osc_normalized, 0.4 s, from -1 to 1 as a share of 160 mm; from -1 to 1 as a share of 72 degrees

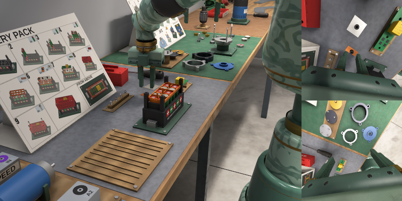R 464 -242 204, 0 0 -100, -71 -71 0, 110. L 503 79 39, -1 0 -100, -95 -31 1, 26. Base. Camera -82 947 467, 50 -76 -42, -84 -55 0

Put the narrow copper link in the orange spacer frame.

[0.000, 0.000, 0.000, 0.000, 0.000, 0.000, -1.00, 0.000, -0.004, -0.179, 0.000, 0.000, 0.000, 0.52, 0.000, 0.000, 0.000]
